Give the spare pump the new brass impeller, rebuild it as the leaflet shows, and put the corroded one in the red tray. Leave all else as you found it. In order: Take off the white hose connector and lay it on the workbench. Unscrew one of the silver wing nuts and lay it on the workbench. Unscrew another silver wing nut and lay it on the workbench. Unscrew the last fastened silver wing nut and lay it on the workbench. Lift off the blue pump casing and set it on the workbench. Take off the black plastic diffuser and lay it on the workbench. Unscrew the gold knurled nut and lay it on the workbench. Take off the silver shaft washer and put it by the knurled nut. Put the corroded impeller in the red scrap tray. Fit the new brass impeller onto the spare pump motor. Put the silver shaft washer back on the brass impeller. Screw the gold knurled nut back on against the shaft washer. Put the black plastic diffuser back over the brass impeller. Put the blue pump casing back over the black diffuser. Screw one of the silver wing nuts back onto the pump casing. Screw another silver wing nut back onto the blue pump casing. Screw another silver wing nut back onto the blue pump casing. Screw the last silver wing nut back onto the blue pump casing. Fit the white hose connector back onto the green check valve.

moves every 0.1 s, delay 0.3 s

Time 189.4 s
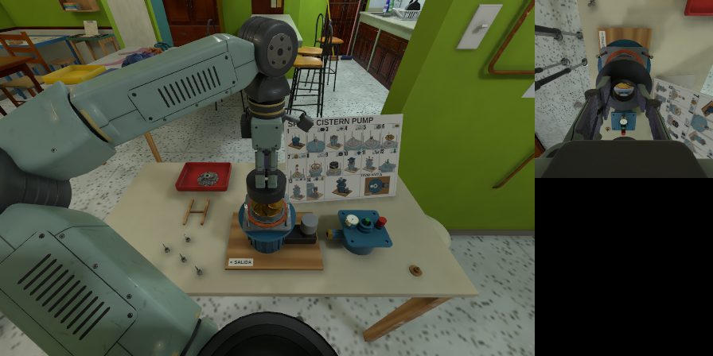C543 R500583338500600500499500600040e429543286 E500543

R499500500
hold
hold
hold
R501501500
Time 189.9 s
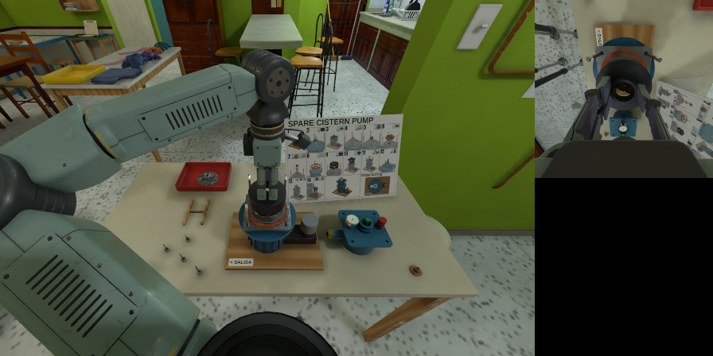C543 R500588338500600500499500600040e428544286 E500543

R501503500
R501505500
R501505500
R500505500
R500506500
R500506500
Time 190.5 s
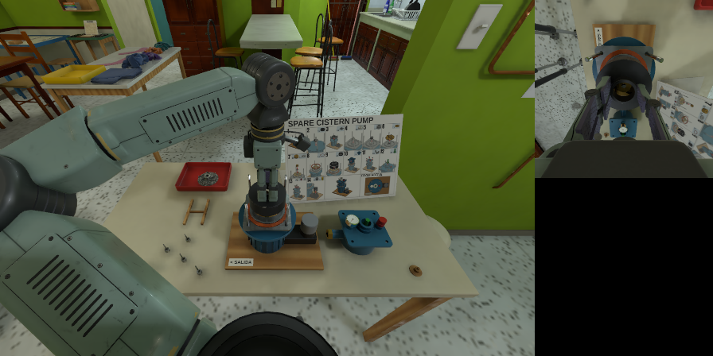C543 R501590338500600500499500600040e428545287 E500543

R500505500
R500505500
R499505500
R500505500
R500506500
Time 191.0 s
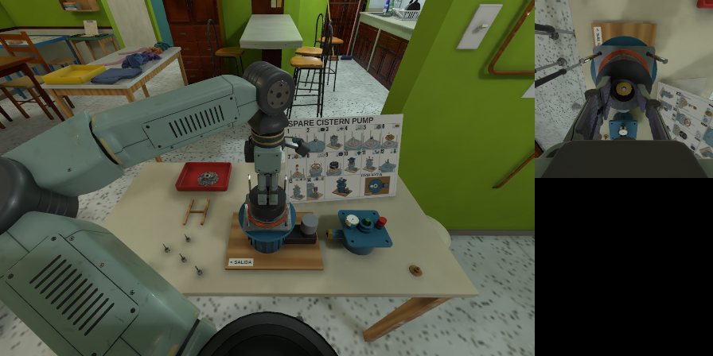C543 R501593338500600500499500600040e427546287 E500543

R500506500
R500505500
R500505500
R500505500
R500504500
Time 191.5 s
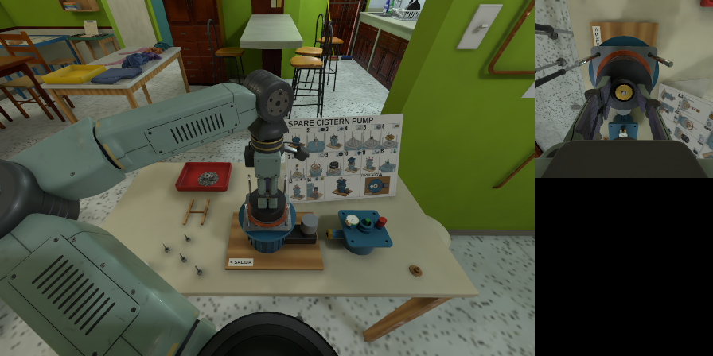C543 R500596338500600500499500600040e427548287 E500543

R500500500
hold
hold
hold
hold
hold
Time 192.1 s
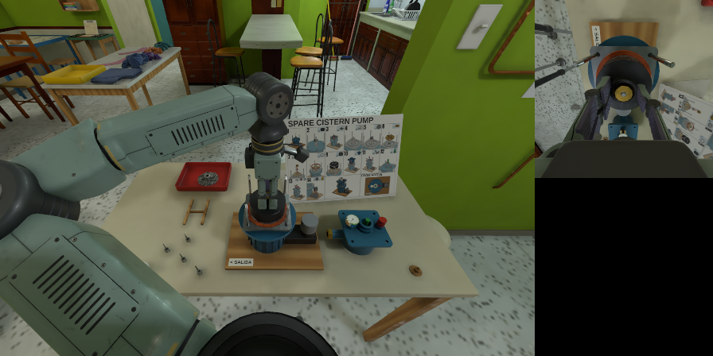C543 R500597338500600500499500600040e427548287 E500543

R500499500500500500514
hold
hold
hold
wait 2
R500489500
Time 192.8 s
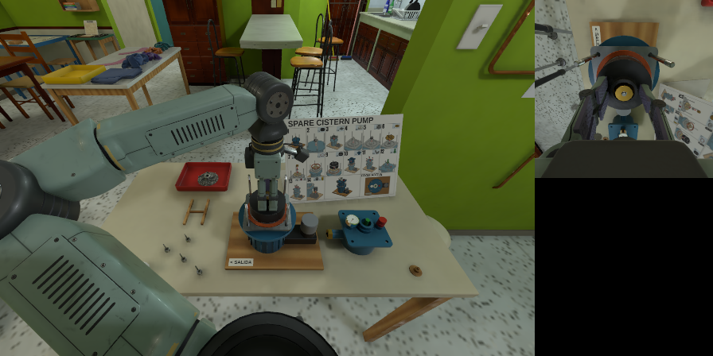C543 R500597338500600500499500600054e427548287 E500543

R500478500
R501470500
R505468500
R521478500
R539491500499500500504
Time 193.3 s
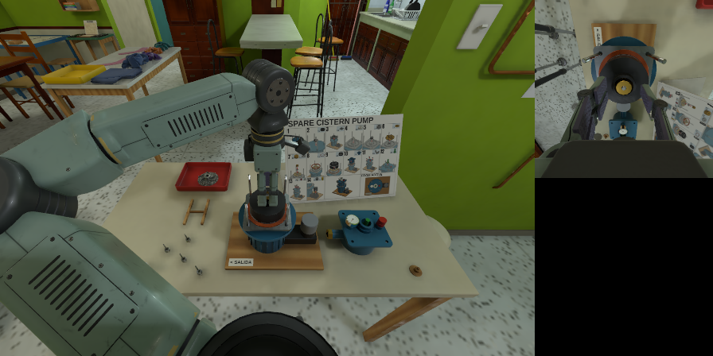C543 R501588338500600500499500600054e428545287 E500543

R555499501e531498542
R562503500e538499546
R564507500e543504547
R564509499501500500500e547505544
R563513499e548503537
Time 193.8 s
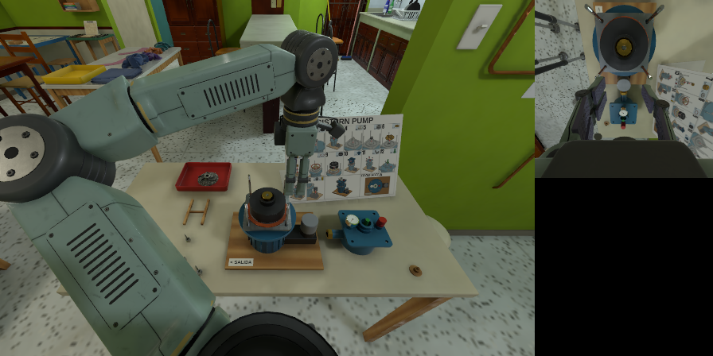C543 R522583338500600499499501600058e442540302 E500543

R562518500e551512537
R558525500500500499503e548519533
R554533500e545516526
R544542500501500499500e536516519
R533548500501500499497
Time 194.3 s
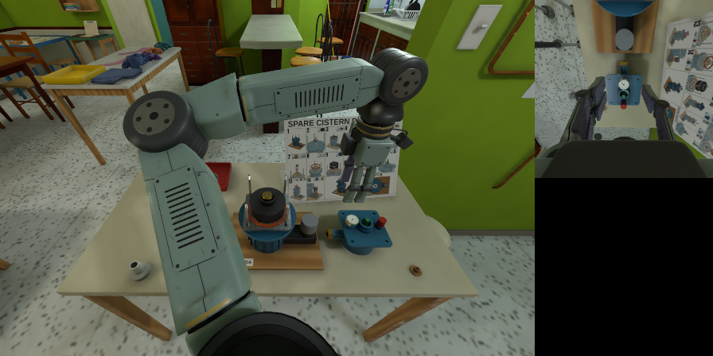C543 R556591338499600499499501600059e469544324 E500543

R519542500
R507529501
R501516500
hold
hold
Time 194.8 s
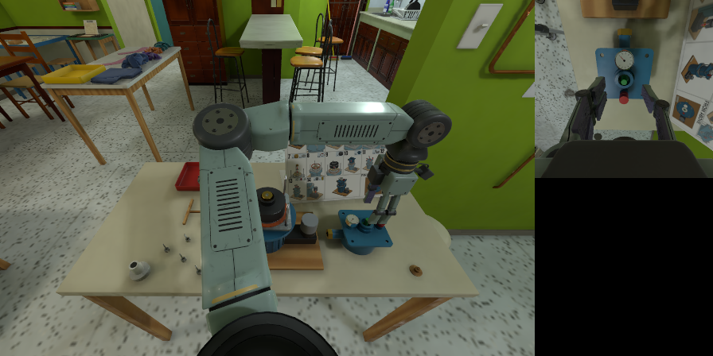C543 R571612338499600499499501600058e482553331 E500543

hold
R500507501
R501515501
R501521500
R500523500
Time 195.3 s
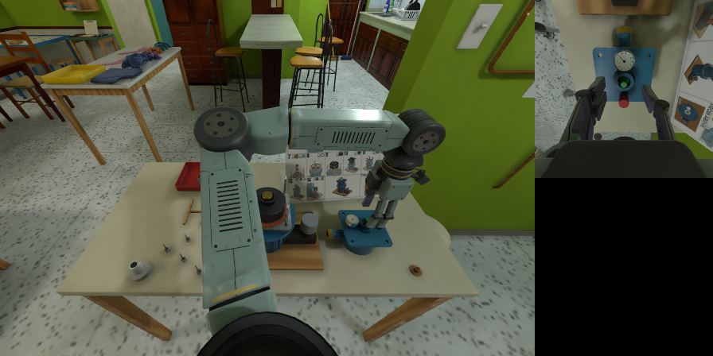C543 R571614339500600500499500600058e481554331 E500543

R499521500
R500517500
R500510499
R500503500
hold
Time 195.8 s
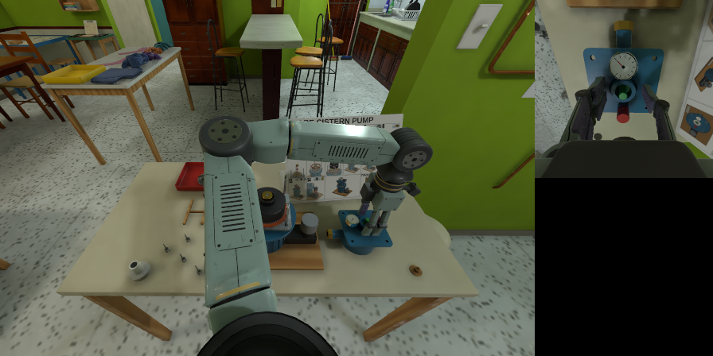C543 R571625339500600500499500600058e481559333 E500543

hold
R500500500500500500473
hold
hold
hold
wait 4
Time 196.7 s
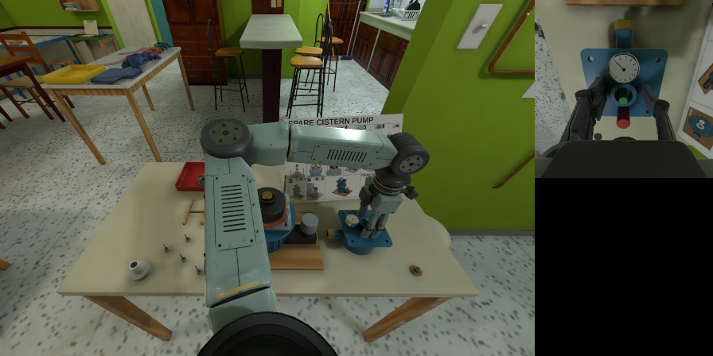C543 R571626339500600500499500600058e481559333 E500543

hold
hold
hold
hold
hold
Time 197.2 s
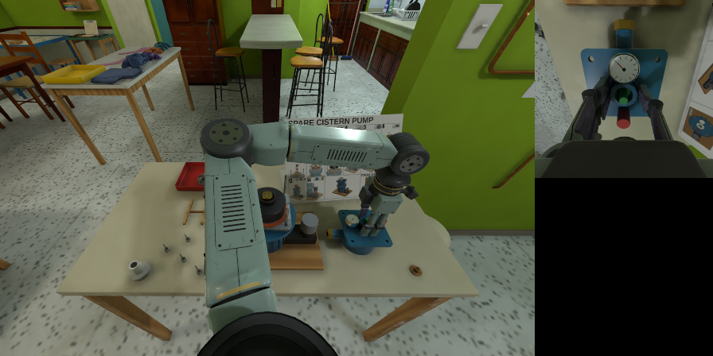C543 R571626339500600500499500600045e481559333 E500543

hold
R500490500
R500479500
R499461500
R497445500
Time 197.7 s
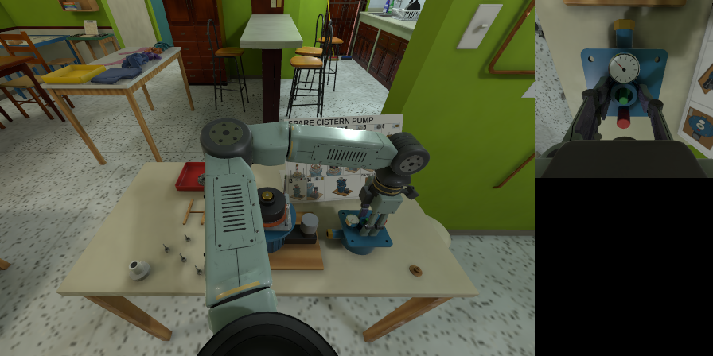C543 R571626338500600500499500600045e481559333 E500543

R493436500
R489435500
R483436500
R477438500
R468442500
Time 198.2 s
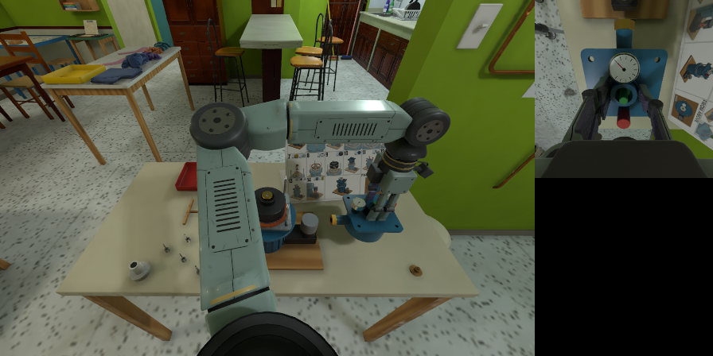C543 R569601339500600500499500600045e479546328 E500543

R461447500
R454457500
R447465500
R441475501
R437484500
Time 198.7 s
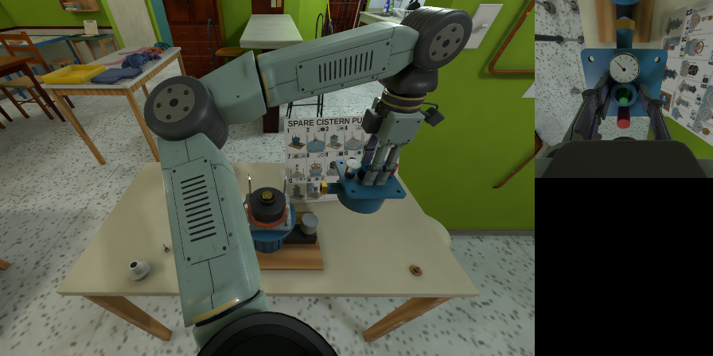C543 R553571338501600500499500600045e466536318 E500543

R435491500
R436496500e456508467
R438501501e459501459
R442506500e463500457
R462519500e474508472
